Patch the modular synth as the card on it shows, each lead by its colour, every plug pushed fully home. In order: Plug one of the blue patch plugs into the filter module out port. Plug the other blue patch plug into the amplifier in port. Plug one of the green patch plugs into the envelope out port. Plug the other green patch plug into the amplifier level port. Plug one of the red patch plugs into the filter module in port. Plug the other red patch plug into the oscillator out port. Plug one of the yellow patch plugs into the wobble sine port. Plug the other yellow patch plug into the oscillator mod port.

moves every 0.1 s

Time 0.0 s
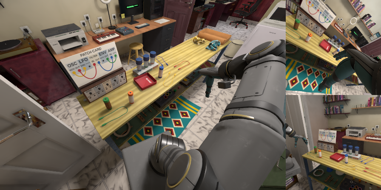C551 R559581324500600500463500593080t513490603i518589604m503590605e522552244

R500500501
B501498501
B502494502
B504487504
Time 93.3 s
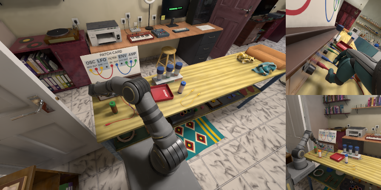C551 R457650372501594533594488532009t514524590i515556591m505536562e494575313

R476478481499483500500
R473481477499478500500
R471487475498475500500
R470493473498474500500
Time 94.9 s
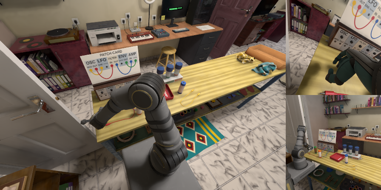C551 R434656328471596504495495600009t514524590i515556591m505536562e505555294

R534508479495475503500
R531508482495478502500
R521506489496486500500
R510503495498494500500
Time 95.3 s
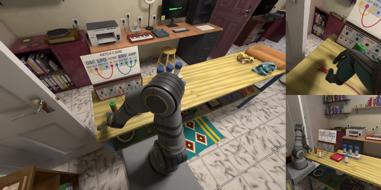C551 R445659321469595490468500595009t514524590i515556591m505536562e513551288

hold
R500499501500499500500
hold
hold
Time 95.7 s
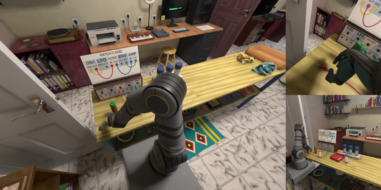C551 R446659321469595489467500594009t514524590i515556591m505536562e513550288

R497509501500499500500e498507520
R493518502500498501500e496515536
R492523502e496520545
R493522501499498501500e497521540
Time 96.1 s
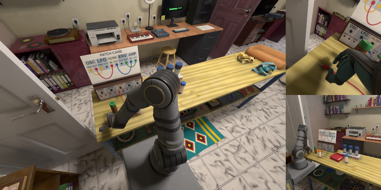C551 R444664321469594489465500594009t514524590i515556591m505536562e512555298

R495517500e498519532
R497513500e498515522
Re499509512
R500502500
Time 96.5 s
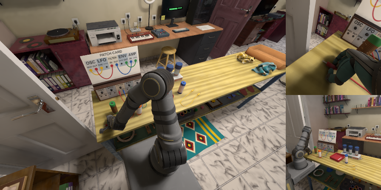C551 R442669321469594488464500593009t515524590i515555591m505536562e512560307

Rt500499501
R500501500500500500500t500502501i500498501
Rt500504501i500496501
hold
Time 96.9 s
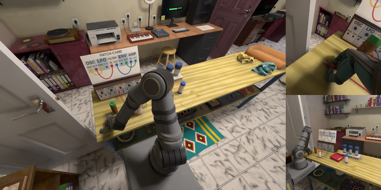C551 R442669321469594488464500593006t515526590i515553591m505536562e512561307

Ri501495500
Rt500502500i501495500
Ri501495500
Rt500499500i500499500
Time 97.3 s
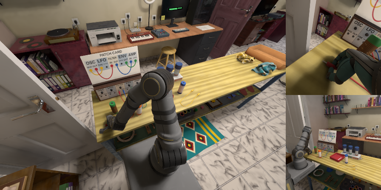C551 R442669321469594488464500593003t515527590i516549592m505536562e512561307

Rt500503498i500497498m500500499
Rt501506497i501494496m500500497
Rt500507497i501493496
Rt500508497i501492497m500500497
R501499500m500500497
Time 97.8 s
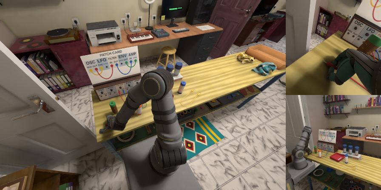C551 R442669321469594488464500593001t515528589i516547590m505536559e512561308

R501496500t501508497e504499499
R501490500m500500497e509496497
R500483501t501506498i501495497e513492492
R500477501t501503499i501497498m500500497e514487484
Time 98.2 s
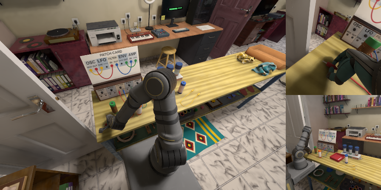C551 R442666321469594488464500593001t515528590i515547591m506537556e515559306

R500475501e511484477
R501482500m500501499
Rm500501499
hold
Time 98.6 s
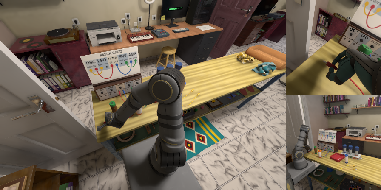C551 R442659321469594488464500593002t515528590i516548591m505537554e517555300

hold
hold
hold
R500500501
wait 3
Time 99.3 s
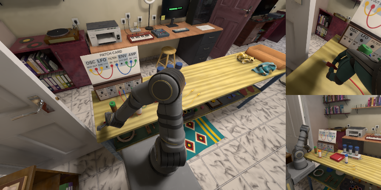C551 R442660321469594488464500593002t515528590i516548591m505537553e517555300

R494498506500508500500t500505498i500495497
R487496511500516500500
R483495515500522500500t500506498i501494498
R483494515500523500500
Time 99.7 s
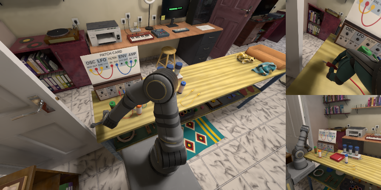C551 R438658325467594494483500599002t515528590i515548592m505537553e514556301

R484494515500522501500
R484494515500522501500
R484495516500522500500
R485495517500523500500
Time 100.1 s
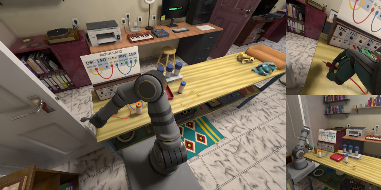C551 R431656331466594504512501599002t515528590i515548592m505537553e507561305

R486496518501522500500
R486496518501522500500
R487496519501522500500
R489496520500522501500t501506498i501494497
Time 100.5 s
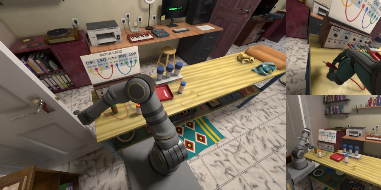C551 R426655338469594514540500592002t515528590i515548592m505537553e499567308

R492497521500522501500e482520508
R494498522500522500500
R497499523500523500500t501507497i501493496
R501500523501522500500t502509496i502491495
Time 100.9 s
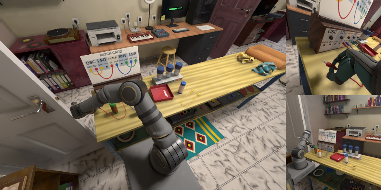C551 R424654346474594522565500576001t515528590i515548592m505537553e492574311

R505502522501522501500t502510495i502490494
R508503522501522501500t502509496i502491495
R510503521501522500500t501505498i501494497
R511503521501522500500
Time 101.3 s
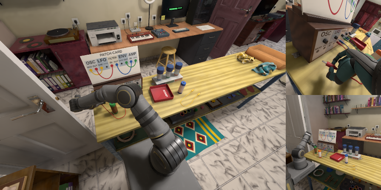C551 R427656354481594529584500555001t515528590i517547592m505537553e487581312

R512503520500522500500i500494496
R512504520500521500500
R514504520500514500500e499515508
R515504518t501507497i501493496
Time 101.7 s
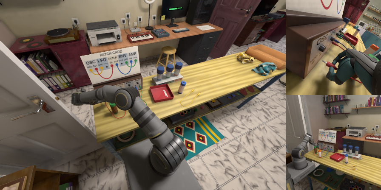C551 R432657362488594533594500534002t515528590i516547591m505537553e484587314

R512502513t501506498i501494497
hold
hold
hold
